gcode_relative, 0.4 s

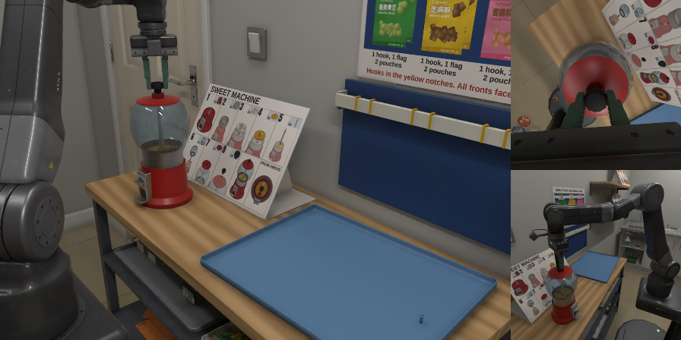R 528 362 318, 0 0 -100, 87 -49 0, 30. Base. Camera -74 -699 560, 61 70 -37, 75 -66 0

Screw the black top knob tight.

G91 G1 X0.0 Y0.0 Z0.0 A0.0 B-0.1 C-0.2 S40.2
